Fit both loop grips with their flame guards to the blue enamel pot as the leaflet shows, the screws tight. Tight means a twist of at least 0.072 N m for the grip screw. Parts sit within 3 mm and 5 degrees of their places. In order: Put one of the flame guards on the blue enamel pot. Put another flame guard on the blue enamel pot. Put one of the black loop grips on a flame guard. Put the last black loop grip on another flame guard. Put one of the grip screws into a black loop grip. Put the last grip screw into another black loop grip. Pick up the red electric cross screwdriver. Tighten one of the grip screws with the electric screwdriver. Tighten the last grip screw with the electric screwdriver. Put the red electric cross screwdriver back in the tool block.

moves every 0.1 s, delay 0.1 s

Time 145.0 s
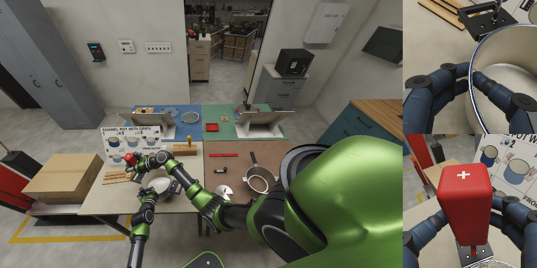C545 R405672368423542548553500585035t500473645i512526646m488526646e517653294 L416716344443558559572500570000t500509645i512495645m488494646e447660217

hold
hold
R501504499
hold
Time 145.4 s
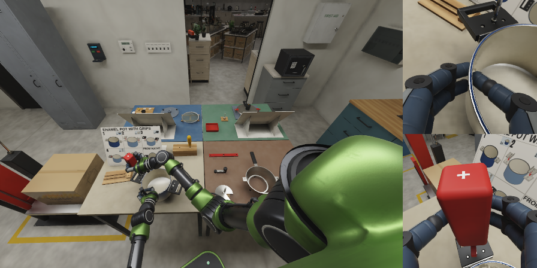C545 R405672368423542548553500585036t500473645i512526646m488526646e517653294 L416716344443558559572500570000t500509645i512495645m488494646e447660217

hold
R501504498
hold
hold
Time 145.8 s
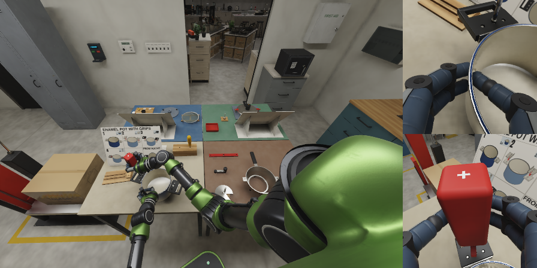C545 R405672369423542548553500585035t500473645i512526646m488525646e517653295 L416716344443558559572500570000t500509645i512495645m488494646e447660217

hold
hold
hold
hold
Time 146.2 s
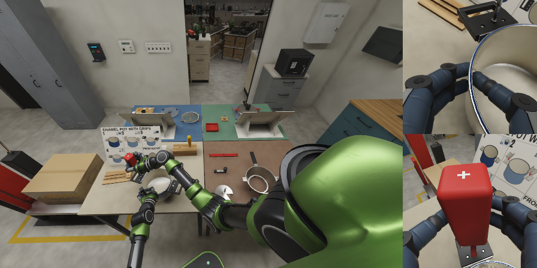C545 R405672368423542548553500585035t500473645i512526646m488525646e517653295 L416716344443558559572500570000t500509645i512495645m488494646e447660217

hold
hold
hold
R501504498
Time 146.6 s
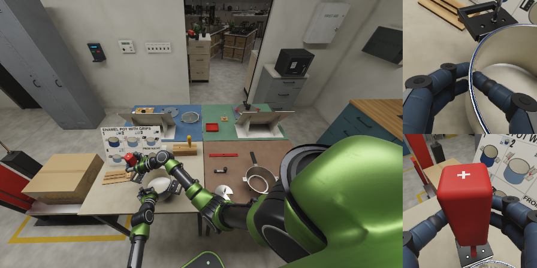C545 R405672368423542548553500585035t500473645i512526646m488525646e517653295 L416716344443558559572500570000t500509645i512495645m488494646e447660217

hold
hold
hold
hold
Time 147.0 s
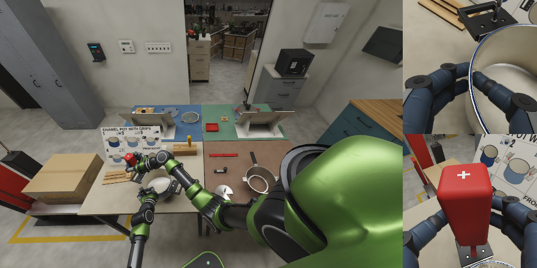C545 R405672368423542548553500585035t500473645i512526646m488525646e517653295 L416716344443558559572500570000t500509645i512495645m488494646e447660217

hold
hold
hold
hold
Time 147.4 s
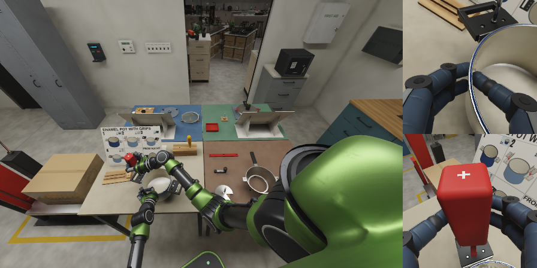C545 R405672368423542548553500585035t500473645i512526646m488525646e517653295 L416716344443558559572500570000t500509645i512495645m488494646e447660217

R500504498
hold
hold
hold
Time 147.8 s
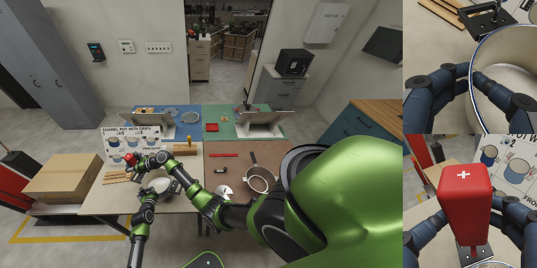C545 R405672369423542548553500585035t500473645i512526646m488525646e517653295 L416716344443558559572500570000t500509645i512495645m488494646e447660217

hold
hold
hold
hold
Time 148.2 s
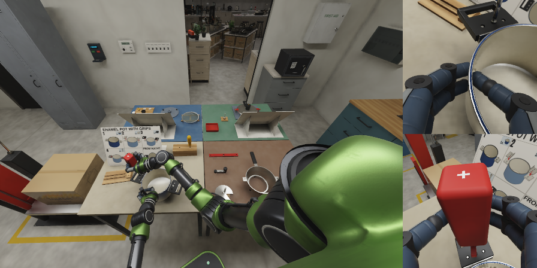C545 R405672368423542548553500585035t500473645i512526646m488525646e517653295 L416716344443558559572500570000t500509645i512495645m488494646e447660217

hold
hold
hold
hold
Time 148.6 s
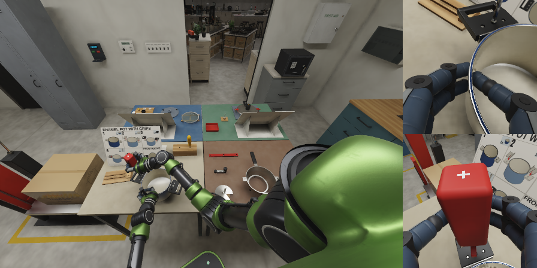C545 R405672368423542548553500585035t500473645i512526646m488525646e517653295 L416716344443558559572500570000t500509645i512495645m488494646e447660217

Lt500479489m500513494
hold
hold
hold
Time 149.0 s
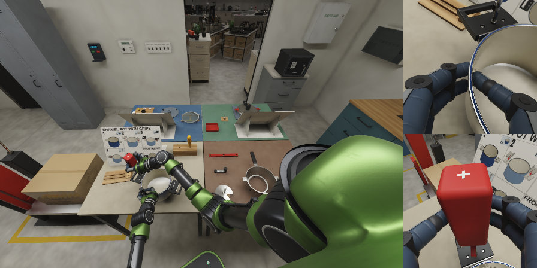C545 R405672368423542548553500585036t500473645i512526646m488525646e517653295 L416716344443558559572500570000t500509645i512495645m488494646e447660217

hold
hold
hold
hold
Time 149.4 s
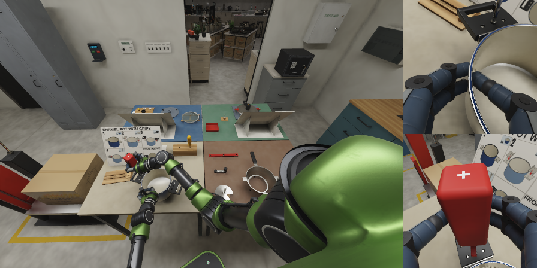C545 R405673368423542548552500585036t500473645i512526646m488526646e517653295 L416716344443558559572500570000t500508645i512495646m488494646e447660217

hold
hold
hold
hold
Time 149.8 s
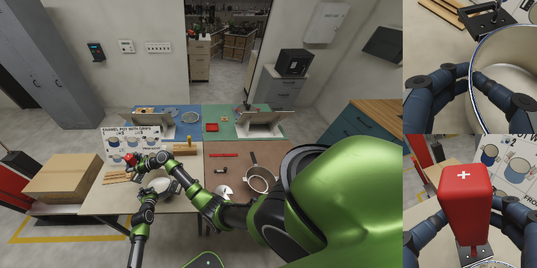C545 R405673368423542547552500585036t500473645i512526646m488526646e517653295 L416716344443558559572500570000t500508645i512495646m488494646e447660217

hold
hold
hold
hold
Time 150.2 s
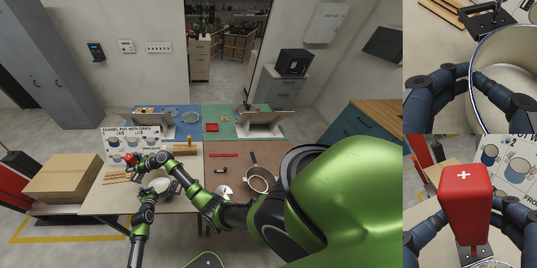C545 R405673368423542547552500585036t500473645i512526646m488526646e517653295 L416716344443558559572500570000t500508645i512495646m488494646e447660217

hold
hold
R501503498
hold
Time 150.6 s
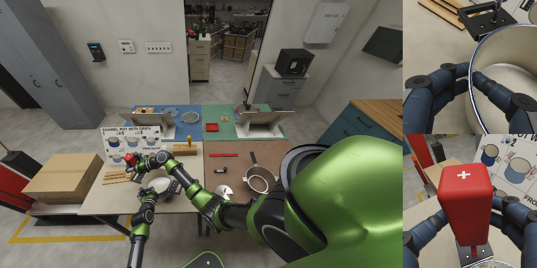C545 R405673368423542547552500585036t500473645i512526646m488526646e517653295 L416716344443558559572500570000t500508645i512495646m488494646e447660217

R501504498
hold
hold
hold
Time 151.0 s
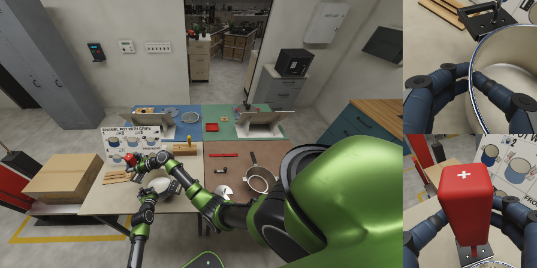C545 R405673368422542547552500586036t500473645i512526646m488526646e517653295 L416716344443558559572500570000t500508645i512495646m488494646e447660217

hold
hold
hold
hold
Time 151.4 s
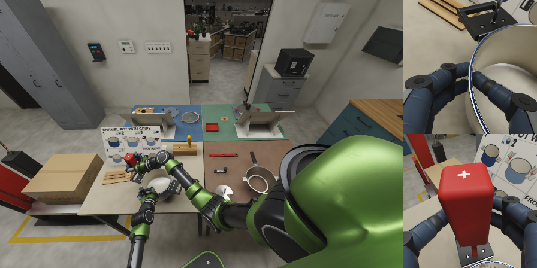C545 R405673368422542547552500586035t500473645i512526646m488526646e517653295 L416716344443558559572500570000t500508645i512495646m488494646e447661217

hold
hold
hold
hold
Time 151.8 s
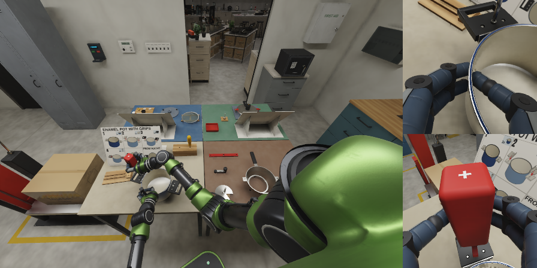C545 R405673368422542547551500586035t500473645i512526647m488526646e517653295 L416716344443558559572500570000t500508645i512495646m488494646e447660217

hold
hold
hold
hold
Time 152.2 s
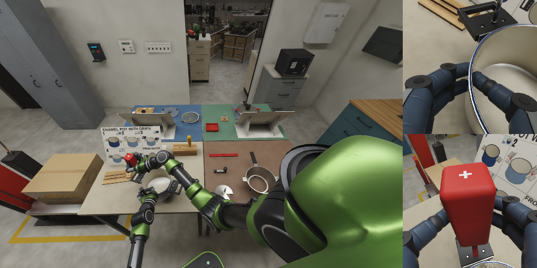C545 R405673368422542547551500586035t500474645i512526647m488527646e517653295 L416716344443558559572500570000t500508645i512495646m488494646e447660217

hold
hold
hold
hold
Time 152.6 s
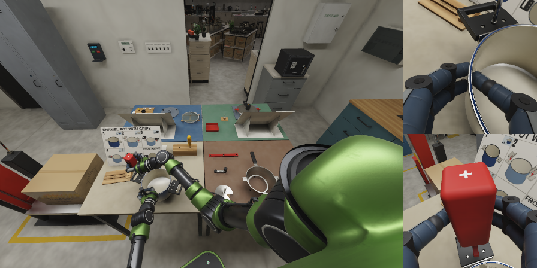C545 R405673368422542546551500586035t500474644i512527647m488527646e517653295 L416716344443558559572500570000t500508645i512495646m488494646e447660217

hold
Rt500521494i500478492
hold
hold
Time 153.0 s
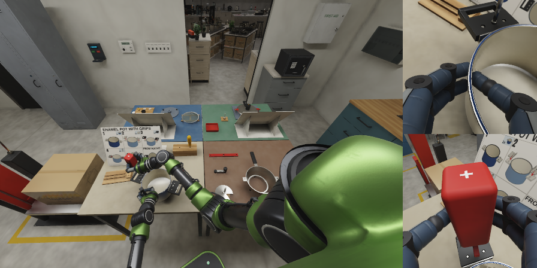C545 R405673368422542546551500586035t500474644i512527647m488527647e517653295 L416716344443558559572500570000t500508645i512494646m488493646e447660217

hold
hold
hold
hold
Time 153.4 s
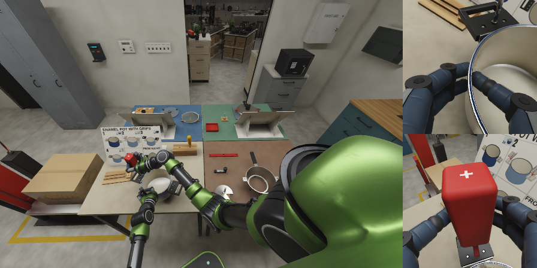C545 R405673368422542546551500586035t500474644i512527647m488527647e517653295 L416716344443558559572500570000t500508645i512494646m488493646e447660217

hold
R501501498
R501499499499501500500
R501499499499499500500
